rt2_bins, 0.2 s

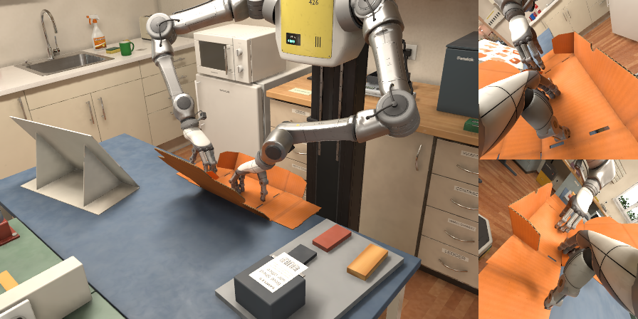R 513 -162 887, 16 -2 -99, 12 99 0, 104, tips 9 -10 133, 25 112 135, 6 113 135, -11 111 132. L 495 57 858, 1 -1 -100, -12 99 -1, 75, tips 11 -6 134, 25 -96 136, 7 -97 135, -12 -98 131. Base. Camera 1377 886 1592, -63 -63 -45, -68 73 -6

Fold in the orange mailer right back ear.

0 130 139 123 127 117 130 0 128 128 128 128 128 128 128 128 128 128 129 128 128 128 128 128 128 128 107 128 128 128 128 128 128 128 128 128 128 128 128 128 128 128
